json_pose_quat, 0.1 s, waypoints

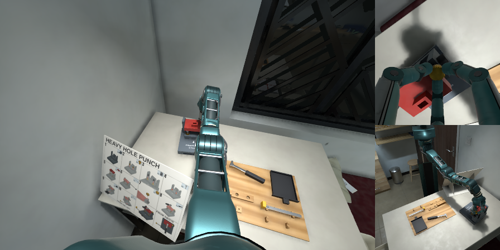R 678 305 158, 14 -4 -99, -67 -74 -6, 18, tips 0 -18 152, 15 8 152, -15 9 152. Base. Head 34 46. Camera 97 46 742, 58 39 -71, 56 -83 0
{"arm": {"position": [0.678, 0.305, 0.158], "rotation": [0.005, -0.929, 0.362, -0.074], "gripper": 0.018, "thumb": [0.000, -0.018, 0.152], "index": [0.015, 0.008, 0.152], "middle": [-0.015, 0.009, 0.152]}, "base": [0.000, 0.000, 0.000], "head": [0.596, 0.794]}

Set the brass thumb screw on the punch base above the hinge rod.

{"arm": {"position": [0.680, 0.305, 0.158], "rotation": [0.006, -0.929, 0.363, -0.071], "gripper": 0.004, "thumb": [0.000, -0.009, 0.148], "index": [0.002, 0.002, 0.145], "middle": [-0.003, 0.002, 0.145]}, "head": [0.590, 0.794]}
